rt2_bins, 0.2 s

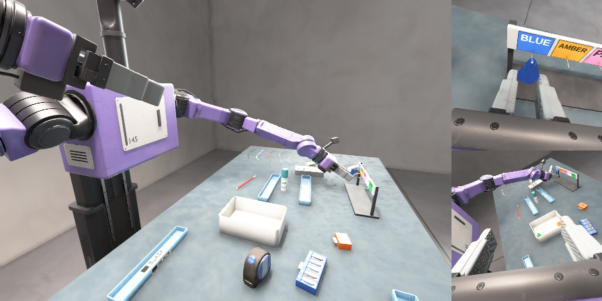R 368 -273 1228, 20 91 -36, 94 -28 -20, 94. L 761 443 858, 84 3 -55, 4 -100 1, 29. Base. Camera 616 -519 1223, -37 88 -28, 92 38 -2

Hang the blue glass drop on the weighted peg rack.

0 128 128 128 128 128 128 0 130 128 128 128 128 128 197 128 128 128
